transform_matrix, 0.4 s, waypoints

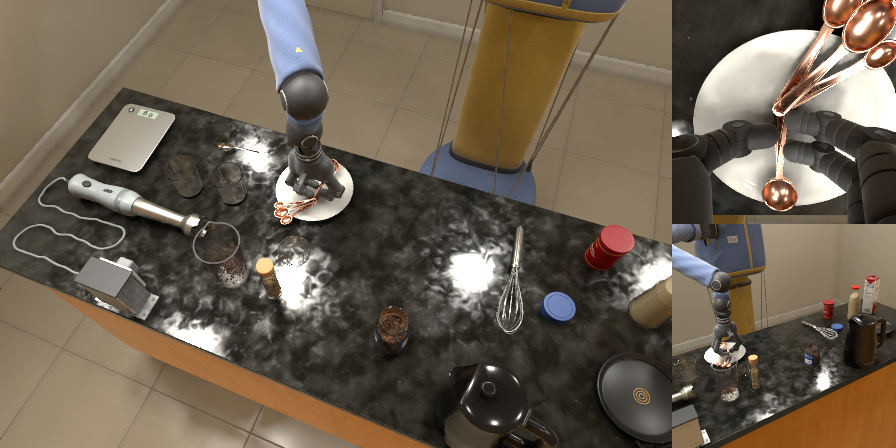R 798 -395 20, -8 -1 -100, -5 -100 1, 4, tips 0 -16 160, 15 10 160, -15 10 160. Camera 1410 -53 1032, -46 -22 -86, -37 93 -4
matrix: 0.995 -0.047 -0.083 0.798 -0.048 -0.999 -0.008 -0.395 -0.082 0.012 -0.997 0.020; gripper: 0.004; thumb: 0.000 -0.016 0.160; index: 0.015 0.010 0.160; middle: -0.015 0.010 0.160

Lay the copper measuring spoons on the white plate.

matrix: 0.996 -0.048 -0.079 0.798 -0.049 -0.999 -0.007 -0.395 -0.078 0.011 -0.997 0.020; gripper: 0.007; thumb: 0.000 -0.018 0.160; index: 0.015 0.012 0.160; middle: -0.015 0.012 0.160
